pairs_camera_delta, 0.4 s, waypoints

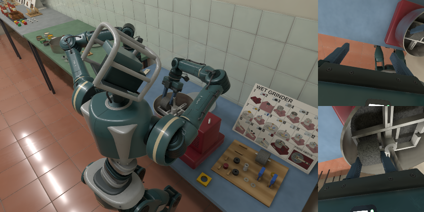R 48 -34 1185, -26 88 40, 67 47 -58, 50. L -144 -206 1175, 3 76 64, 68 46 -58, 110. Base. Camera 952, -4 -76 -65

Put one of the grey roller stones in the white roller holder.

R: position x=+2 y=+11 z=+10 rotation rx=+0.0 ry=+0.0 rz=+0.1 grip=-10 | L: position x=+0 y=+1 z=-1 | base forward=+0 left=+0 turn_left=+0.0
